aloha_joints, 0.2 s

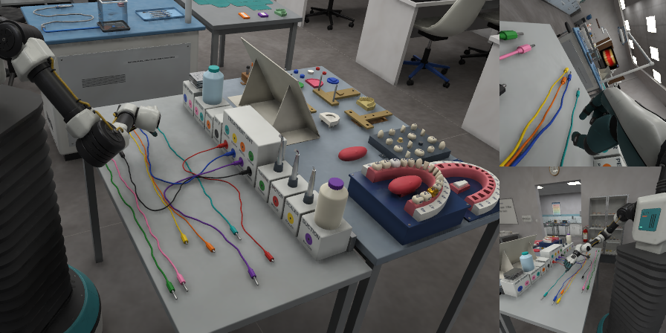R joints -26 50 113 57 -21 -45, 407 -363 70, 52 -11 -85, 64 71 30, 13, tips 15 27 124, 15 67 125, 6 43 74, -10 40 66, -21 39 59. Torso joints 430. Base. Camera -1025 -1059 1022, 80 18 -57, 28 -96 9
[-0.449, 0.879, 1.978, 0.993, -0.360, -0.778, 0.13, 0.015, 0.027, 0.124, 0.015, 0.067, 0.125, 0.006, 0.043, 0.074, -0.010, 0.040, 0.066, -0.021, 0.039, 0.059, 0.430, 0.000, 0.000, 0.000]

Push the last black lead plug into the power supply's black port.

[-0.462, 0.937, 1.989, 1.233, -0.387, -1.089, 0.14, 0.015, 0.027, 0.124, 0.015, 0.066, 0.125, 0.006, 0.043, 0.073, -0.010, 0.040, 0.066, -0.021, 0.040, 0.059, 0.430, 0.000, 0.000, 0.000]
